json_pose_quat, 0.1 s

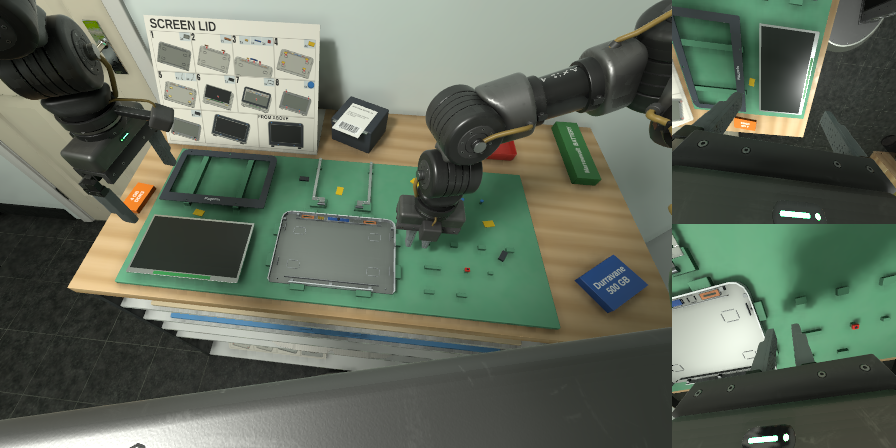R 410 -213 67, 0 0 -100, -23 -97 0, 22. L 477 249 234, 0 0 -100, -94 34 0, 110. Base. Head -7 58. Camera 119 -9 629, 53 -7 -85, -13 -99 0
{"right": {"position": [0.410, -0.213, 0.067], "rotation": [0.001, -0.993, 0.115, 0.000], "gripper": 0.022}, "left": {"position": [0.477, 0.249, 0.234], "rotation": [0.003, 0.573, -0.819, 0.001], "gripper": 0.110}, "base": [0.000, 0.000, 0.000], "head": [-0.126, 1.007]}

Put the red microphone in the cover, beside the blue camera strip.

{"right": {"position": [0.377, -0.265, 0.066], "rotation": [0.000, -0.994, 0.111, 0.000]}, "head": [-0.123, 1.007]}
